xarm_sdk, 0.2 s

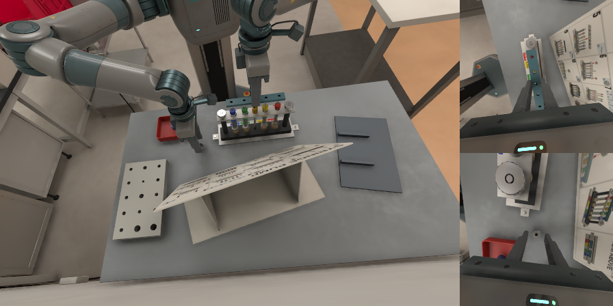R 587 -210 39, 0 0 -100, 97 -25 0, 44. L 598 -4 186, -1 0 -100, 97 -25 -1, 23. Camera 992 -161 659, -47 6 -88, 32 94 -10
right.set_servo_cartesian([586.9, -209.8, 39.1, 179.9, 0.1, 75.5])
right.set_gripper_position(293)
left.set_servo_cartesian([598.4, -4.0, 186.4, -179.7, 0.0, 75.5])
left.set_gripper_position(156)

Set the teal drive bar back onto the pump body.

right.set_servo_cartesian([586.8, -209.9, 39.1, 179.9, 0.0, 75.5])
left.set_servo_cartesian([598.8, -3.8, 179.4, -179.7, 0.0, 75.5])
left.set_gripper_position(87)
